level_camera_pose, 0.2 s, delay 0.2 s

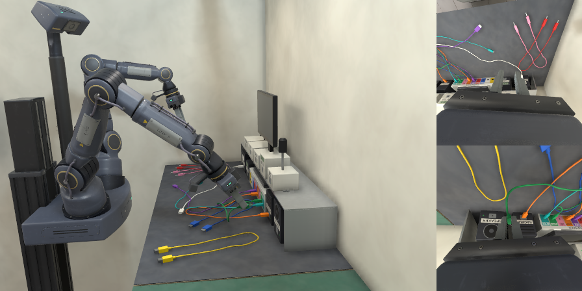R 58 420 1054, 53 83 17, -31 0 95, 9. L -178 246 1673, 31 95 -4, 13 0 99, 24. Base. Camera 521, -1 22 98, 100 4 0
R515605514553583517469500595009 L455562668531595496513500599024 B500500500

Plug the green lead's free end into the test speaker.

R526617505556583503494500600000
